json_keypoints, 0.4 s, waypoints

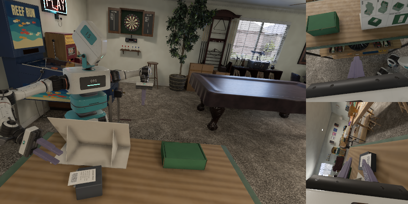R 673 -406 1006, 80 51 -32, -16 -34 -93, 40. L 448 256 1030, 36 -30 -88, -65 -76 -1, 0. Base. Camera 1363 -523 1548, -67 64 -38, 67 74 9
{"right": {"points": [577.6, -467.5, 1044.4, 678.0, -396.2, 1033.4, 668.3, -416.4, 977.7]}, "left": {"points": [404.6, 291.9, 1135.6, 441.3, 248.4, 1029.5, 454.3, 263.6, 1029.6]}, "base": [0.0, 0.0, 0.000]}

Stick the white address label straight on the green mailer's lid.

{"right": {"points": [578.8, -472.9, 945.2, 679.1, -401.1, 954.3, 674.1, -411.7, 895.4]}, "left": {"points": [404.5, 292.0, 1135.6, 441.3, 248.4, 1029.5, 454.2, 263.7, 1029.6]}}
